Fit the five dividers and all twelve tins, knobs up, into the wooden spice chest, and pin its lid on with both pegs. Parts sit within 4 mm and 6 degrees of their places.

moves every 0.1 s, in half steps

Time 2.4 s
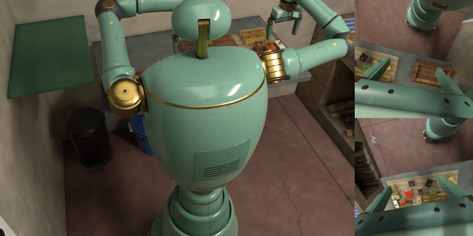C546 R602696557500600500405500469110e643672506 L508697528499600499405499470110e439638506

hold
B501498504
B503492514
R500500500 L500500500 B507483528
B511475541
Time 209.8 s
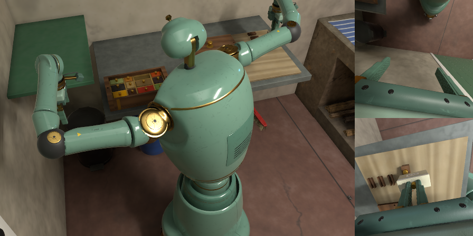C546 R617746643501600501533500406012e616700572 L388726476500600499519499402110e403692408

R392490457498474502500e514492467
R392496457498472502500
R392500459498470502500
R392500459498470504500
R392500459498470502500e498498502
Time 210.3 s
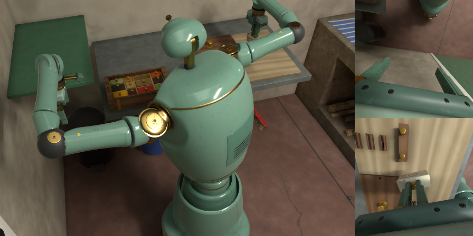C546 R590745633501600500556500417012e618697566 L388726476500600499519499402110e403692408

R392500457498472502500e495500510
R391500457500470502500e491500519
R392500459500470502500e488498527
R392500459498470502500e481498539
R391500457498470502500e477500547
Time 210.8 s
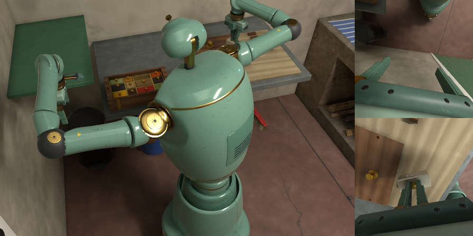C546 R562745622501600500576500435012e616697572 L388726476500600499519499402110e403692408

R391502457498470502500e471504554
R392500457500470502500e462508562
R392500457498470502500e454516569
R391500457498470502500e441524578
R392500459500470500500
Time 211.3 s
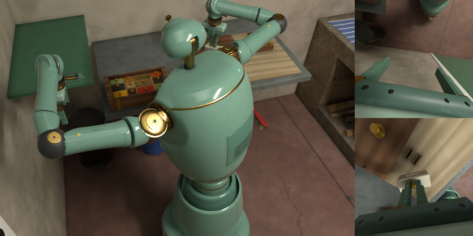C546 R535745612501600500590499457012e605700589 L388726476500600499519499402110e403692408

R394500459500472500500
R394500457500472502500
R394500459498472502500
R394500459498470502500e378554564
R392500459500470502500e377526550
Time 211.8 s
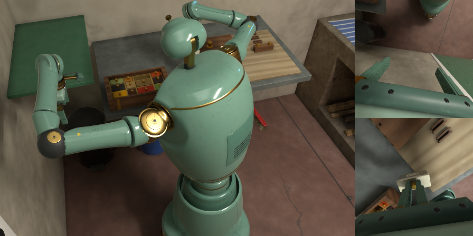C546 R507745601500600499598500482012e578714609 L388726476500600499519499402110e403692408

R392498457500470500500e377504540
R394498457500472500500e382488529
R394498457500472502500e385480517
R394498459500470502500
R396498457500470502500
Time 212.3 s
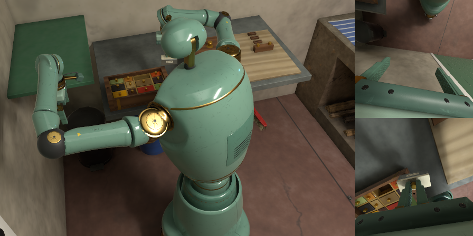C546 R480745590501600500600499508012e546712616 L388726476500600499519499402110e403692408

R396500459500472502500e390494491
R394502459500474502500e393494483
R396504459500476502500
R404506464500482502500
R420512469500490502500
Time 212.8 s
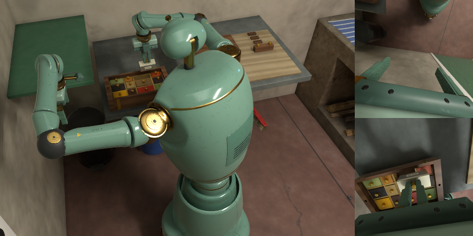C546 R454746580502600501596498528012e518711610 L388726476500600499519499402110e403692408

R445518478
R471522490
R490514499
R498506500498500502500
hold
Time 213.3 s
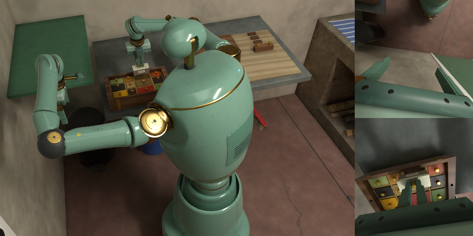C546 R448750578500600500596500529012e511714607 L388726476500600499519499402110e403692408

hold
R502518500
R504536500500502500500
R504540500
R502532502
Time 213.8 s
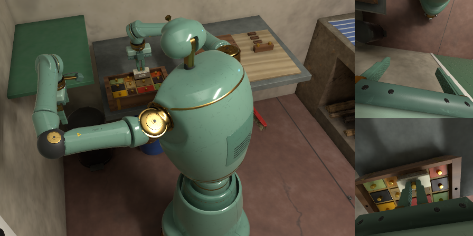C546 R448756578500600500596500528012e512719607 L388726476500600499519499402110e403692408

R500528500
R500526500
R502516500
hold
hold
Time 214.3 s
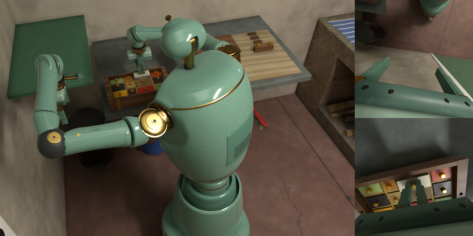C546 R448761578500600500596500528012e512723607 L388726476500600499519499402110e403692408

R500498498
R500500498e498508496
R500508500
R502518500
R502522498
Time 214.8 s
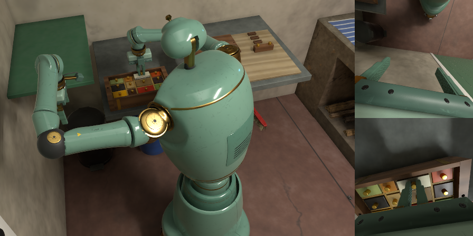C546 R448764578500600500596500528012e512725606 L388726476500600499519499402110e403692408

R500520498
R500512500
R500506500502500500514
R502500500502500500506
hold
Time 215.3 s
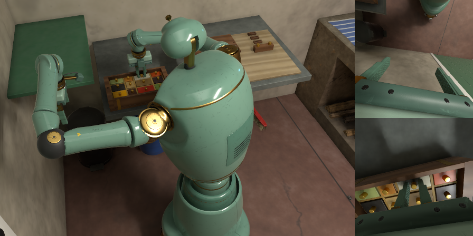C546 R448766578500600500596500528018e513728606 L388726476500600499519499402110e403692408

hold
R500496500
R502480500
R506464504
R527454522
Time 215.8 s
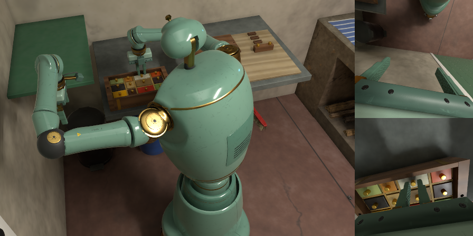C546 R449761579500600501596500528018e513725607 L388726476500600499519499402110e403692408

R551458543
R572470563
R584484571498502500526e594498530
R589494576
R591498578
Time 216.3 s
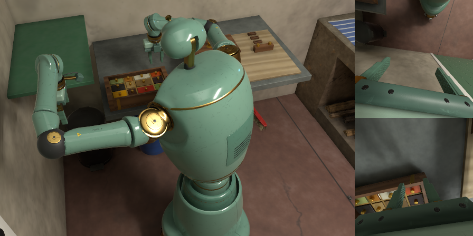C546 R468756596500600500596501527044e533721614 L388726476500600499519499402110e403692408

R591498578
R591498578
R591500578
R591500576502502500500
R591500578
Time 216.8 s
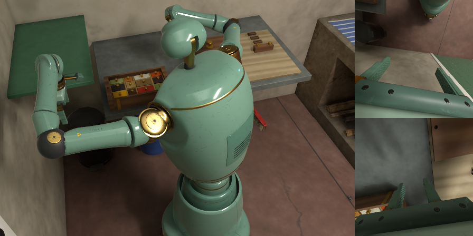C546 R491756616499600500596501527044e559720614 L388726476500600499519499402110e403692408

R591500578
R589500578500500498500
R589498576
R589498576500502498500
R589498576
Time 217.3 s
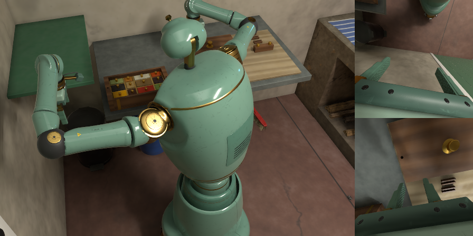C546 R512756634500600500596500526044e578716609 L388726476500600499519499402110e403692408

R589500578
R589502576
R584508569
R570512561
R547518541
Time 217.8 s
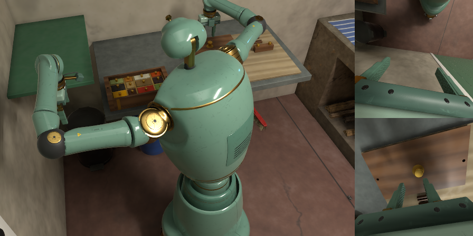C546 R535758655500600499597500526044e587712605 L388726476500600499519499402110e403692408

R527520522
R511512509
R504504502
hold
hold
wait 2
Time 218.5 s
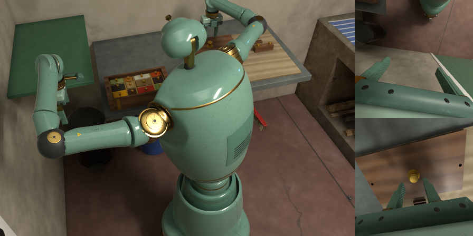C546 R537761656500600500597500526044e587712604 L388726476500600499519499402110e403692408

R498512498
R498526498
R500540500
R500548500502502500500
R502542500
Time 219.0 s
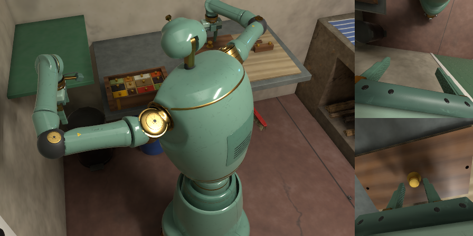C546 R537768656500600500597500525044e587712604 L388726476500600499519499402110e403692408

R502526498
R500512498
hold
hold
R502498500500500500460
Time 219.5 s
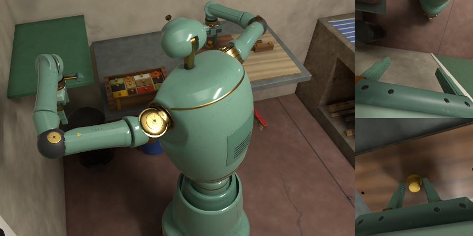C546 R537772656500600501597500525044e588713604 L388726476500600499519499402110e403692408

R502498500500500500460
R500498500500500502460
R500498500500500500490
R500498500500500500490
R500498500500500500490
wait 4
R500478498
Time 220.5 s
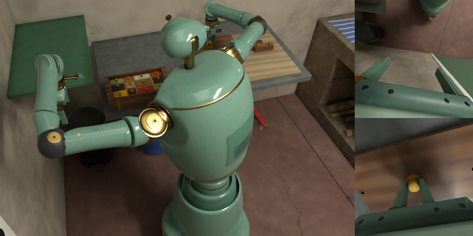C546 R537772656500600500597500525027e588713604 L388726476500600499519499402110e403692408

R498456496
R489426487
R474410472
R453416453
R438438436
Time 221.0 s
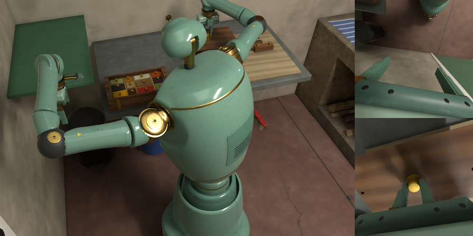C546 R530754649500600501597499525027e587711605 L388726476500600499519499402110e403692408

R427462425498498502500
R421480419
R419490417
R419496417500498500500
R419496417
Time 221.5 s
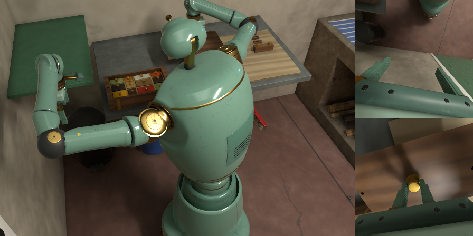C546 R510751629500600501597499525027e579715609 L388726476500600499519499402110e403692408

R417498415
R419496415498498502500
R419496417
R419496417
R419498417
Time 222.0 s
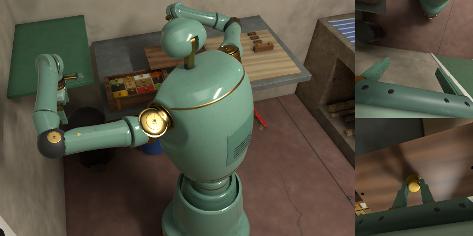C546 R489751608500600500597500526027e560719614 L388726476500600499519499402110e403692408

R419496415500496500500
R421496417
R421496415498498502500
R421496417
R419496417498498502500
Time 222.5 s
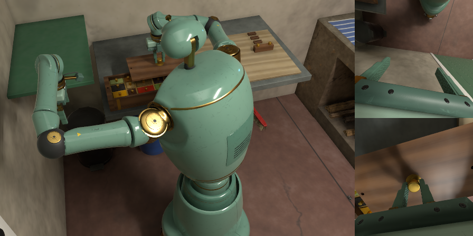C546 R468751586500600500596500527027e535717614 L388726476500600499519499402110e403692408

R421496419e393500473
R421498417
R423500419
R429502425
R440506436
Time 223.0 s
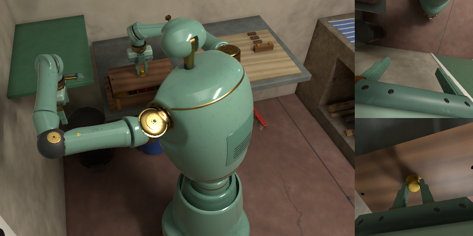C546 R449752566500600500596500528027e509717606 L388726476500600499519499402110e403692409

R461512457
R479514477
R493508492
hold
hold
hold
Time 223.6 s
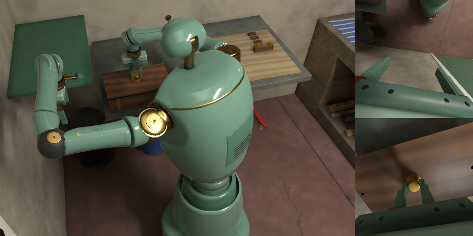C546 R445754561500600500596500528027e502718602 L388726476500600499519499402110e403692408

R500502500500502498500
R500508502498502494500
R500510500498502496500
R500508500
R502504498
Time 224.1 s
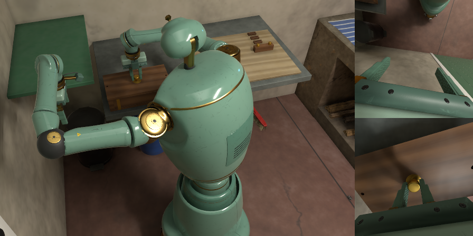C546 R444756562502600499596498527027e502719601 L388726476500600499519499402110e403692408

R502502500
hold
hold
R502504500500500500515
R502504500500500500513
hold
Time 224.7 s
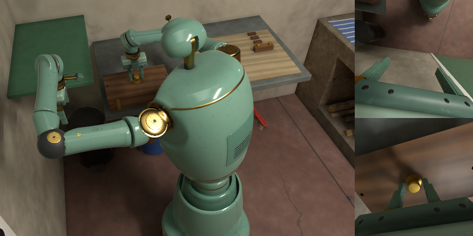C546 R444757562502600499596498527041e502720601 L388726476500600499519499402110e403692408

hold
R502496498
R502480498
R506464502e500476502
R525454514e517468515
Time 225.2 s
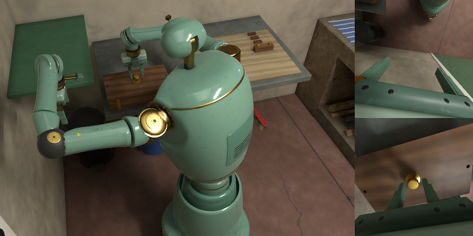C546 R445752562502600499596498527040e502717601 L388726476500600499519499402110e403692408

R551456525e544468531
R576468541e571474543
R593480550500500500492e591486546
R603492555
R603498555e614486537
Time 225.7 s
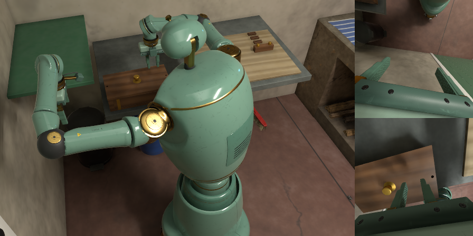C546 R466747574501600499596499527032e521712612 L388726476500600499519499402110e403692408

R603500555
R605498555
R603498555
R605500555
R605500555502502498500
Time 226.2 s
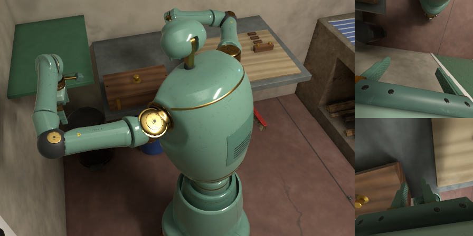C546 R493747588501600499596499527032e553711615 L388726476500600499519499402110e403692408

R605500555
R605500555
R603500555
R605500557
R605500555500500500500
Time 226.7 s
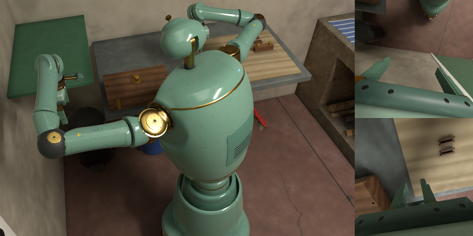C546 R519747602501600499597499526032e586709605 L388726476500600499519499402110e403692408

R605498555
R603498555
R603500555
R603500555
R603498555
